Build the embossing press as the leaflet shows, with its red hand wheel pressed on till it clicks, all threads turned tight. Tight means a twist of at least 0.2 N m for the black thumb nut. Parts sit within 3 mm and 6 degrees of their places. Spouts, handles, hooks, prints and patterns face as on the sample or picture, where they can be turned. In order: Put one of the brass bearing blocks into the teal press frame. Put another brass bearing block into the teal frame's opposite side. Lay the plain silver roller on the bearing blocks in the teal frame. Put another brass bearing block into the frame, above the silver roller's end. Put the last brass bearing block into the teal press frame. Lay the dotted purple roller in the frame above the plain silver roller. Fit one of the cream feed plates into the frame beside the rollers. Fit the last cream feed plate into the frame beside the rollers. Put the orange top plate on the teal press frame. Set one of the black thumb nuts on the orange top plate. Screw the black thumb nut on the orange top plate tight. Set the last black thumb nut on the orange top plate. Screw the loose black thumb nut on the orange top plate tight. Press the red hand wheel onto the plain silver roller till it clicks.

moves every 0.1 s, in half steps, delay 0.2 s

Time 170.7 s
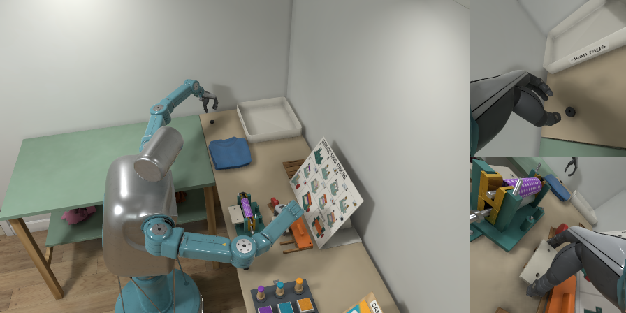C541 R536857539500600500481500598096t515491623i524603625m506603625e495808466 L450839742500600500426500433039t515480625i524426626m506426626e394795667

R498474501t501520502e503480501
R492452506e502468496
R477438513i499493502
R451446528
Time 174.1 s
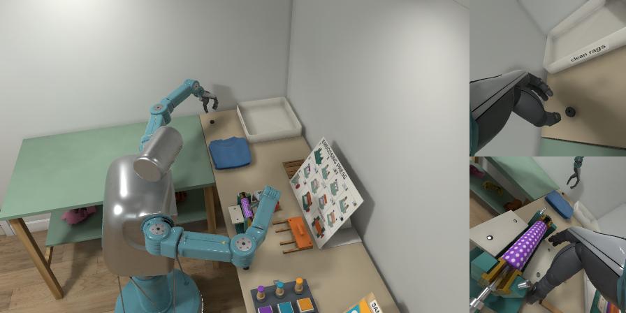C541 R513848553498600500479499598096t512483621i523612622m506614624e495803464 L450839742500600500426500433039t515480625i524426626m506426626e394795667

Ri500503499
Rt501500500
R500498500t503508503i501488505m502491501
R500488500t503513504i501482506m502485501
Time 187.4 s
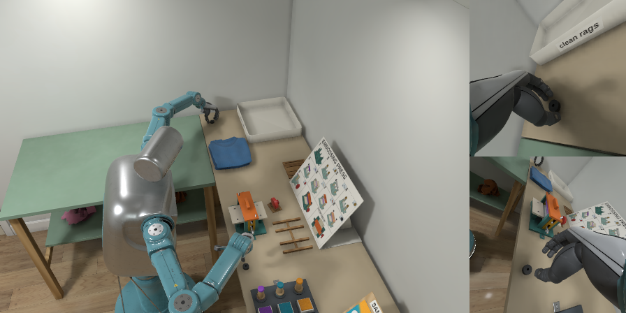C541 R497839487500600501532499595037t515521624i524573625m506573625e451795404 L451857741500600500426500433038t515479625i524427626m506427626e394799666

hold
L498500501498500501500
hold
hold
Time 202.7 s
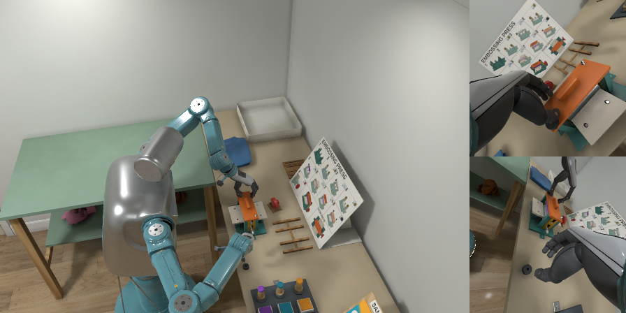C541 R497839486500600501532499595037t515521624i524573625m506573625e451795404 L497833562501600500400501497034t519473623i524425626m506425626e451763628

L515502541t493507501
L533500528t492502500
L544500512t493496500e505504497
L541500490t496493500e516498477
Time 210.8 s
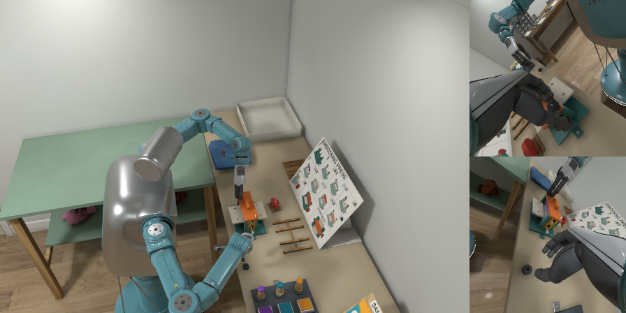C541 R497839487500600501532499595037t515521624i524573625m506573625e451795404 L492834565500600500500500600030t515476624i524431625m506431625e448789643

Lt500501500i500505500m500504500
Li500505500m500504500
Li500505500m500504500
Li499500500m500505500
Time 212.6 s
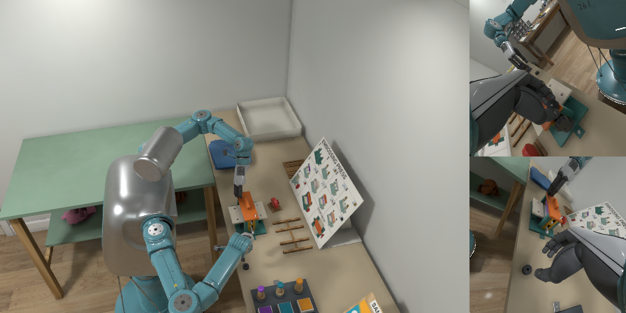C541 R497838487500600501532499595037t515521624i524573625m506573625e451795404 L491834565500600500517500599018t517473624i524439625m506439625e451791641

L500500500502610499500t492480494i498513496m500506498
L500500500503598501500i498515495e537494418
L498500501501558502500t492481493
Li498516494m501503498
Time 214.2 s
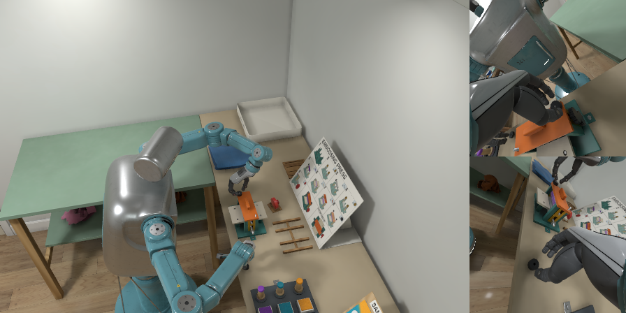C541 R498851486500600501532500595037t515521624i524573625m506573625e452797405 L491830566500600500593500537030t522477624i525430625m505435624e465790617

R500506500 L491484523500464500500i500501500e476490547
L491492523500462500500t498498500e474490548
L492496524500462500500
L492498524500464500500
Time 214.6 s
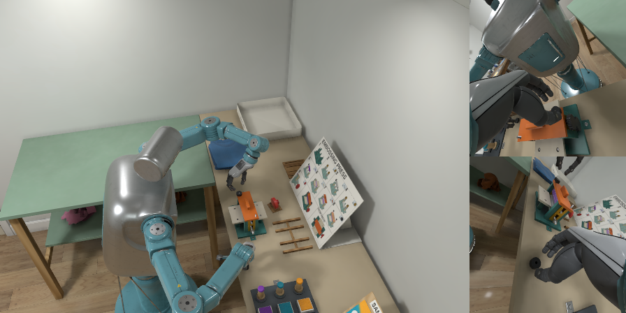C541 R498852486500600500532500595037t515521624i524573625m506573625e452797405 L490825570500600500581500558036t516479625i524428625m506428625e461788625

L492496524498464501500
L491496523498462501500
L491496523500462500500
L491496523500462500500
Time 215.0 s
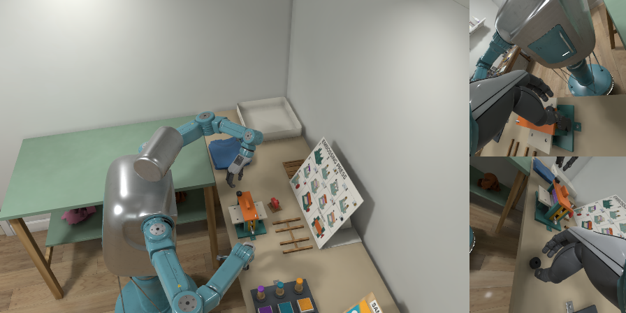C541 R498853486500600500532500595037t515521624i524573625m506573625e452797405 L488824575500600500562500578035t515478625i524428625m506428625e455788635

L492496524500462500500e460492541
L492496524500464500500
L491494523500464500500
L491496523500462500500
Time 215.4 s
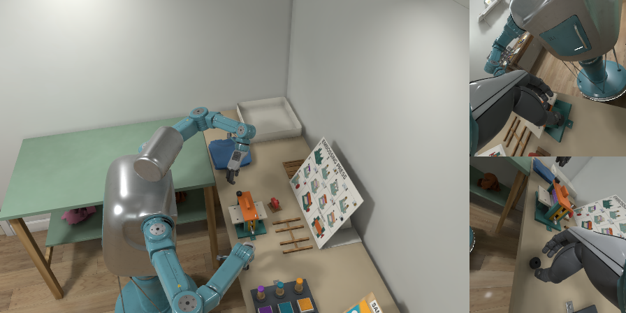C541 R498852486500600500532500595037t515521624i524573625m506573625e452797405 L486823580500600500538500592035t515478625i524428625m506428625e447787645

L492496524500462500500
L492496524500464500500
L491496523500464500500
L491496523500462500500e456494527
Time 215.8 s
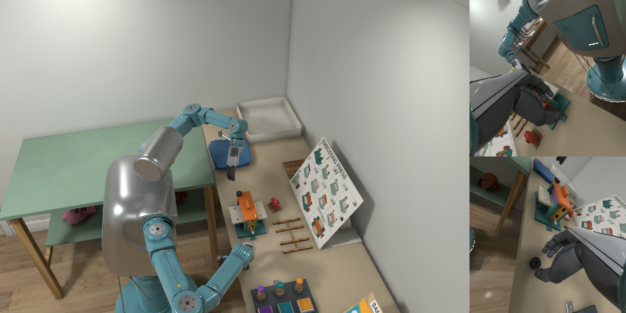C541 R498852486500600500532500595037t515521624i524573625m506573625e452797405 L484822585500600500511500599035t515478625i524428625m506428625e438787652

Re503494501 L492496524500462500500e453490524
L492496524500462500500
L491494523499464498500
L491496523500464500500
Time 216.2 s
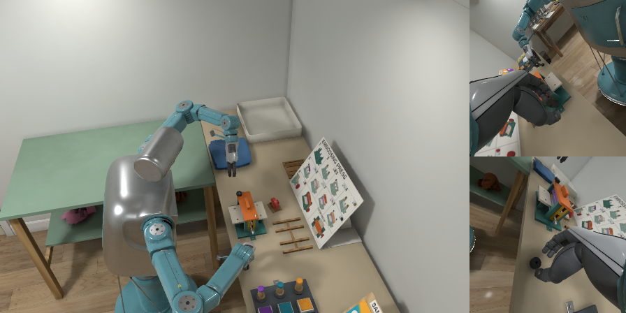C541 R499852486500600500532500595037t515521624i524573625m506573625e452797405 L482821590500600501483499599035t515478625i524428625m506428625e429786658

L494496523500462500500
L492496524500462500500
L491496523500464500500
L491496523500464500500
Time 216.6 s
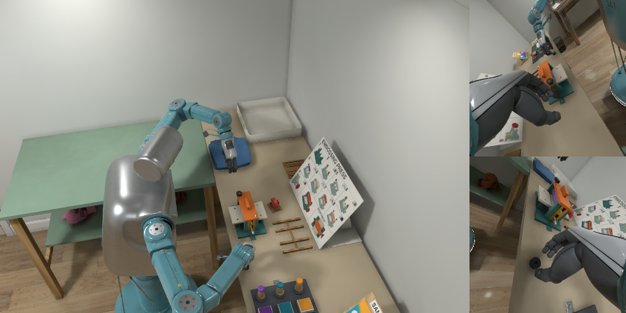C541 R498853486500600500532500595037t515521624i524573625m506573625e452796405 L481820595500600500457500590035t515478625i524428625m506428625e420785661

L492496524500462500500
L492496524500462500500
L491496523500462500500
L491496523500462500500
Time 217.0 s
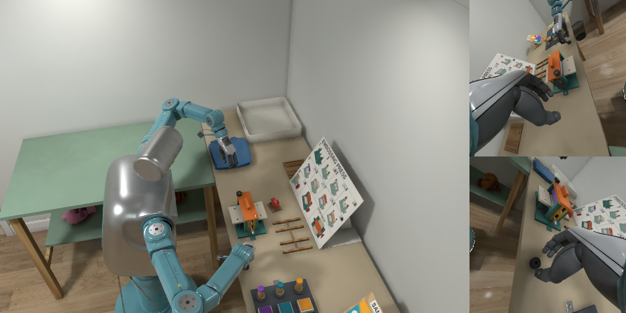C541 R498852486500600500532500595037t515521624i524573625m506573625e452796405 L479820600500600500434500575035t515478625i524428625m506428625e412786664

L491494523500464500500
L494496521500468500500
L494498516500474500500
L497498509500486500500
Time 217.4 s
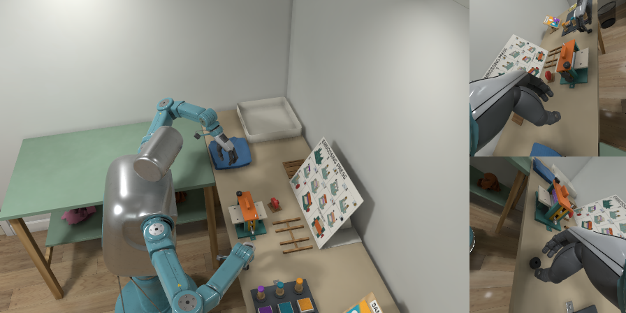C541 R498852486500600500532500595037t515521624i524573625m506573625e452796405 L477819605500600500416500554035t515478625i524428625m506428625e405786665

L499498503
hold
hold
R497506502
R493514504
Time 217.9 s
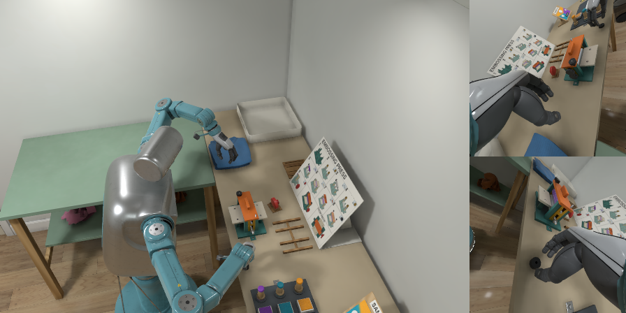C541 R498852486500600500532500595037t515521624i524573625m506573625e452796405 L477818606500600500411500546035t515478625i524428625m506428625e403787665

R493522504498498501500
R495524503
R499520503
R500514500
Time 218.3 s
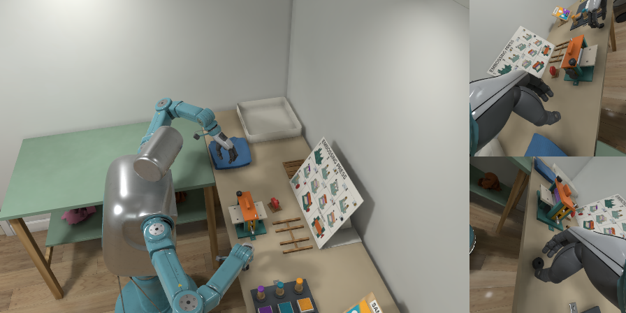C541 R497855487500600500531500595037t515521624i524573625m506573625e452797405 L476818606500600500411500546035t515478625i524428625m506428625e403787665

R500510500
R500506500
hold
hold
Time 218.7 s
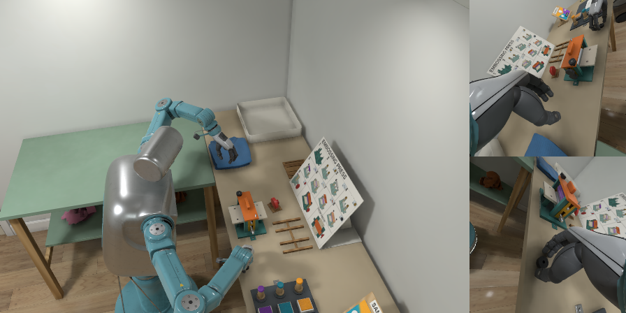C541 R497859487500600499531501595037t515521624i524573625m506573625e453798405 L476818606500600500411500546035t515478625i524428625m506428625e403787665

hold
Rt500506500i500495500m500495500
hold
Rt500506500i500495500m500495500
Rt500505500i500495500m500495500
Rt500504500i500495500m500495500
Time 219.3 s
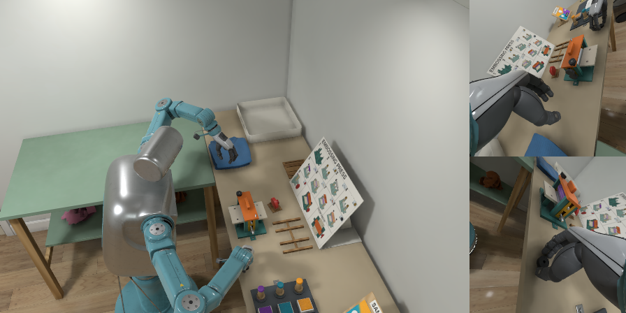C541 R497859487500600500531501595032t515523624i524570625m506571626e453798405 L476818606500600500411500546035t515478625i524428625m506428625e403787665

Rt500504500i500495500m500494500
Rt500499500i500499500m500494500
Rt500505499i500498499m500498499
Rt501511497i499496499m500497498
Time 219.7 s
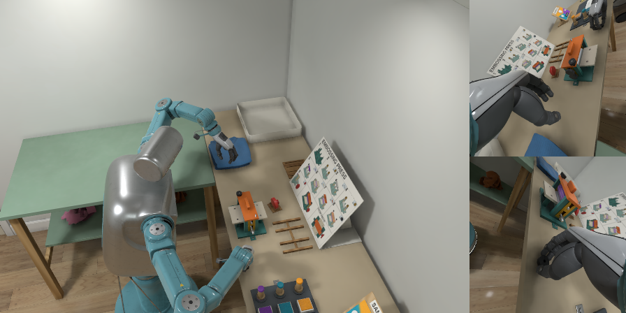C541 R497859487500600500531500595022t515528625i524564626m506564626e453798405 L476818606500600500411500546035t515478625i524428625m506428625e403787665

Rt501512497i499496499m500498498
Rt501510497
Rt501510497i499494498m500495498
hold
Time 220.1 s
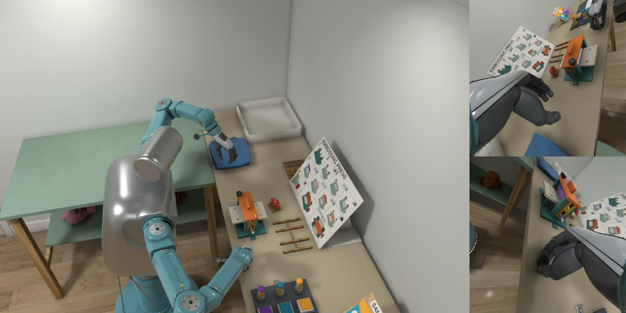C541 R497859487500600499531501595020t515529624i524564626m506564626e453798405 L476818606500600500411500546035t515478625i524428625m506428625e403787665

hold
R500490500
R500476500t500511497
R502456506500498500500
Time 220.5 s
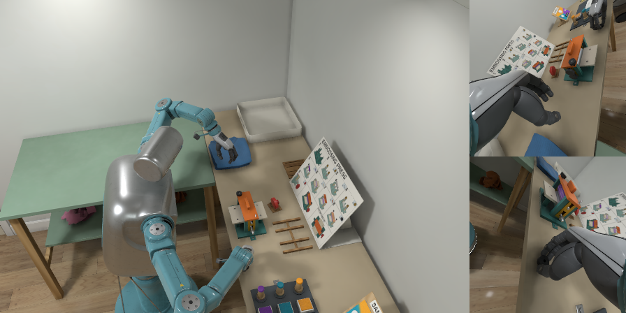C541 R497859487500600500531501595019t515529624i524564625m506563625e453798405 L476818606500600500411500546035t515478625i524428625m506428625e403787665

R504440517500494500500i499494498m500495498
R510436544500486500500t501512497
R518442567500480500500m500494498
R522450581501474502500e584474557
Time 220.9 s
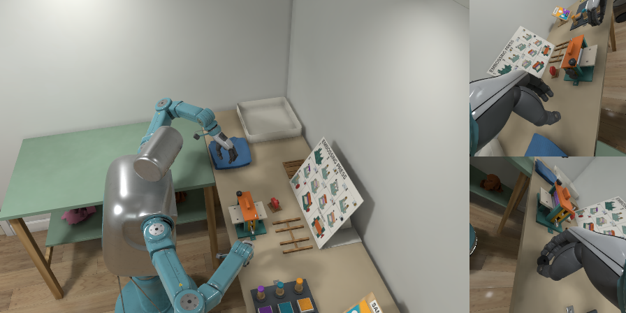C541 R498850489500600500529500596019t515529624i524564625m506563625e454796406 L476818606500600500411500546035t515478625i524428625m506428625e403787665

R521454587501472502500
R522454588500472500500t502513497i499493499
R522454588500472500500
R522454588502472499500i499493498
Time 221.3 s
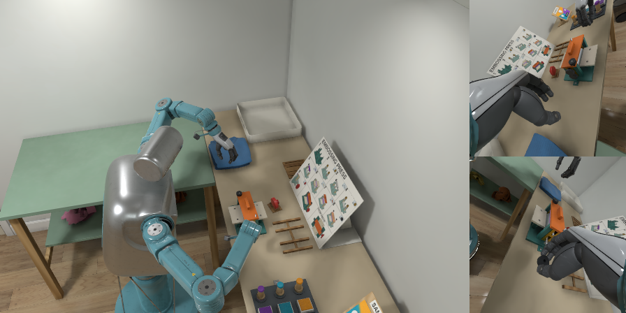C541 R502839505499600500512500599019t515529624i524564625m507563625e470791417 L477818606500600500411500546035t515478625i524428625m506428625e403786665

R523456585502472499500
R519462576500476500500e547480582
R516470564500480500500e535482571 Le497494499
R512490543502486499500e521494546
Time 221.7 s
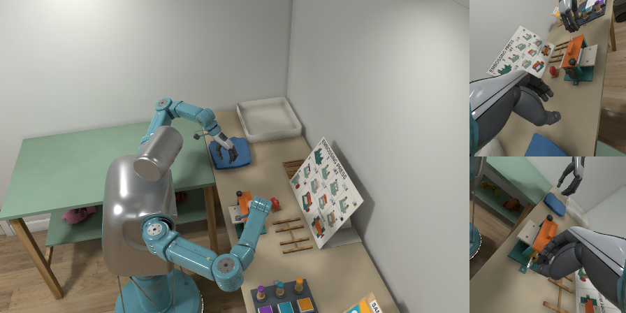C541 R507829523499600500491500600019t515530624i524564625m507563625e484788434 L476818606500600500411500546035t515478625i524428625m506428625e403787665

R507510524502492499500
R504518509
R502518503
R500512500
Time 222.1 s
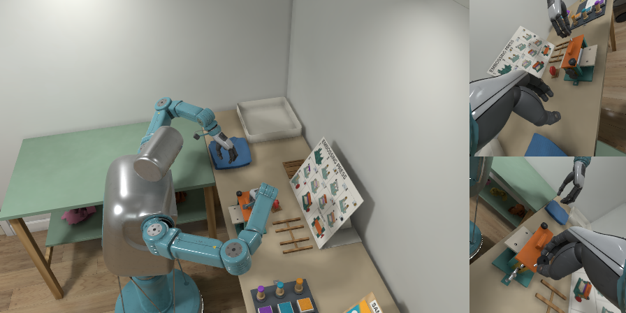C541 R509826533499600500479500598019t515530624i524564625m507563625e490786445 L476818606500600500411500546035t515478625i524428625m506428625e403786665

R499506498
hold
R500502500
hold
